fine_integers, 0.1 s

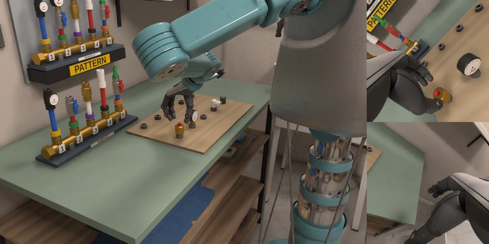R 378 -293 260, 0 0 -100, 100 0 0, 96, tips 15 -12 123, 21 106 124, 4 106 125. L 371 280 79, -1 0 -100, -96 -27 1, 39, tips 15 -20 124, 22 -73 125, 4 -74 125. Base. Camera -410 901 529, 70 -57 -42, -64 -77 -1
37794,-29259,26040,22207,22218,-1,9600,1501,-1200,12308,2122,10562,12426,403,10631,12533,37076,28044,7947,24983,-18967,-99,3900,1528,-1958,12421,2157,-7313,12526,444,-7403,12536,0,0,0

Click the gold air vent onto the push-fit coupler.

37796,-29253,26055,22208,22219,-3,9600,1500,-1198,12309,2123,10560,12426,403,10630,12534,37143,28168,6047,24921,-19103,91,3915,1543,-1968,12423,2153,-7320,12523,447,-7358,12522,-17,-8,0
